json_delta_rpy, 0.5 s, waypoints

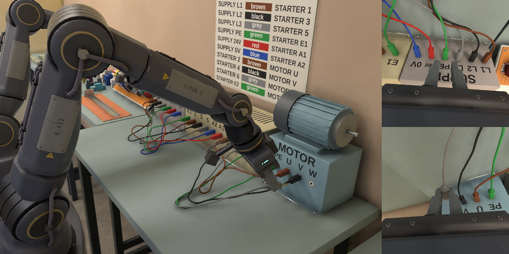R 541 -374 98, 47 -17 -86, 34 94 0, 12. L 598 274 135, 51 -1 -86, 0 100 -1, 21. Base. Camera 5 -831 526, 52 76 -39, 83 -56 0

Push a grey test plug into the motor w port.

{"right": {"position": {"x": 63.6, "y": -24.6, "z": -16.3}, "rotation": {"roll": 0.2, "pitch": -0.3, "yaw": 19.4}, "grip": 0.00}, "left": {"position": {"x": 0.9, "y": -0.4, "z": -0.5}}}
